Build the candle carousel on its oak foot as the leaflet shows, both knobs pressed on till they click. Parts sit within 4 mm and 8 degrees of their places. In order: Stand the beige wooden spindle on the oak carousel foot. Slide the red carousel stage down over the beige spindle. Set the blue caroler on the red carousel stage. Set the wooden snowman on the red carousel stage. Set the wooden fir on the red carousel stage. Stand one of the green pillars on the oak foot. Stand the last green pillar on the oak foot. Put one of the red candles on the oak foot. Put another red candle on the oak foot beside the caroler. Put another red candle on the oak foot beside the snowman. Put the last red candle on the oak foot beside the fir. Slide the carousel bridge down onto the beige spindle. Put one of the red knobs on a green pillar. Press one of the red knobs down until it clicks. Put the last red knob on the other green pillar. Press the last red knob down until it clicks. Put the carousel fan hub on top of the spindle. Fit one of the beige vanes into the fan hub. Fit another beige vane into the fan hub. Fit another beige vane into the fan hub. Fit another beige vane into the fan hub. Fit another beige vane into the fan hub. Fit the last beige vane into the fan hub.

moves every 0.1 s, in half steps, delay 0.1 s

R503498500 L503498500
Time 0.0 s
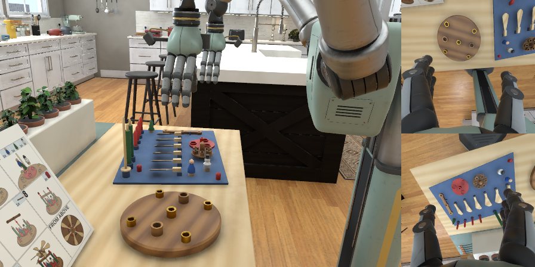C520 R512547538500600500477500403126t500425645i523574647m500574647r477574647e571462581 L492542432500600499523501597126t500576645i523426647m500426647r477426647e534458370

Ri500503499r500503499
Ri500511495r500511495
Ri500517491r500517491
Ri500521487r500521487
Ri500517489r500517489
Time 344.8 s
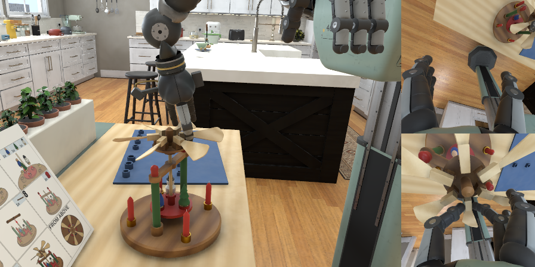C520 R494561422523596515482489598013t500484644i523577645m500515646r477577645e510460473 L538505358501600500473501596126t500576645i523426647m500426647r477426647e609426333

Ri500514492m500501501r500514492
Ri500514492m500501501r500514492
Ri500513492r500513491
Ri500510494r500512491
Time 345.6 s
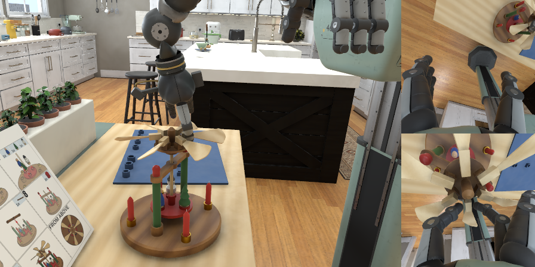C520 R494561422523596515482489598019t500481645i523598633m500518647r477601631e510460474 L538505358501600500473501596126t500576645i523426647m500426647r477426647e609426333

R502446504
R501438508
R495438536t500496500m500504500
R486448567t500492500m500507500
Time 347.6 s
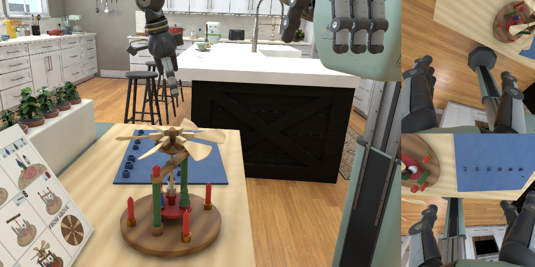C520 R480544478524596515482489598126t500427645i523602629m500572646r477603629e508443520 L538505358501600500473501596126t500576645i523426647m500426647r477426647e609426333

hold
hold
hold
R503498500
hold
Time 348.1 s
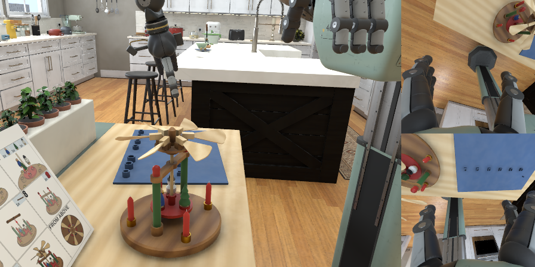C520 R480544478524596515482489598126t500424645i523602629m500574647r477603629e508443520 L538505358501600500473501596126t500576645i523426647m500426647r477426647e609426333

hold
R502500501
hold
hold
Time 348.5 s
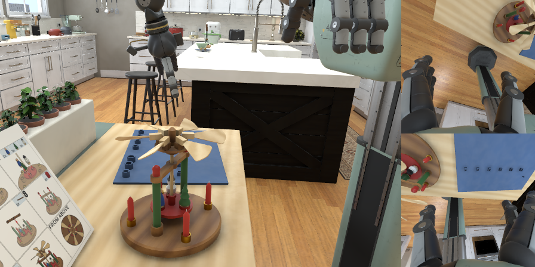C520 R480544478524596515482489598126t500424645i523602629m500574647r477603629e508443519 L538505358501600500473501596126t500576645i523426647m500426647r477426647e609426333

hold
hold
hold
hold
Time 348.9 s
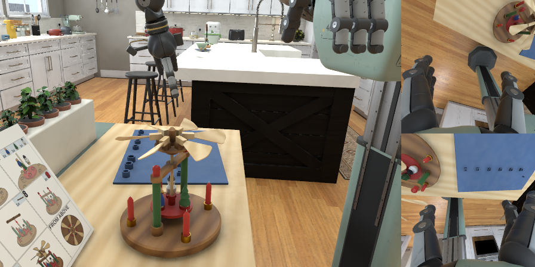C520 R480544478524596515482489598126t500424645i523602629m500574647r477603629e508443519 L538505358501600500473501596126t500576645i523426647m500426647r477426647e609426333

done
